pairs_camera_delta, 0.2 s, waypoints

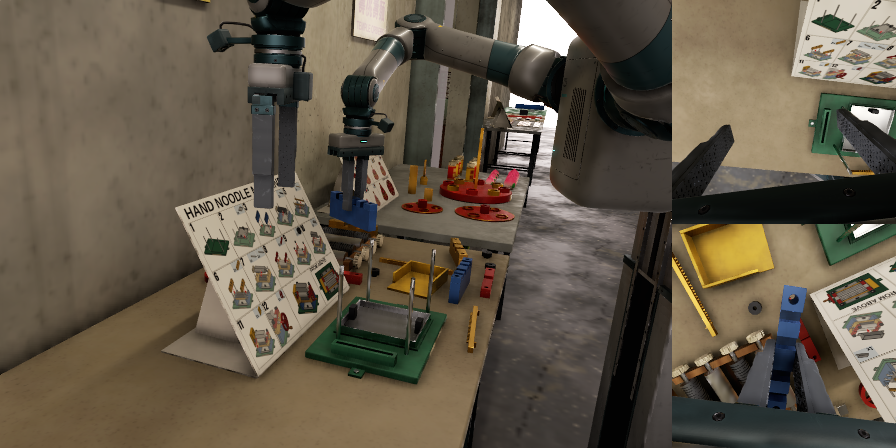R 39 -45 1279, -5 96 27, -81 12 -57, 22. L -84 -51 762, -4 96 27, 12 -26 96, 128. Base. Camera 483, 5 -96 -27

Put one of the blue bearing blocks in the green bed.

R: position x=+35 y=+4 z=-73 rotation rx=+0.1 ry=-10.0 rz=-3.2 grip=-22 | L: position x=+0 y=+0 z=+0 rotation rx=+0.0 ry=+0.0 rz=+0.0 | base forward=+0 left=+0 turn_left=+0.0
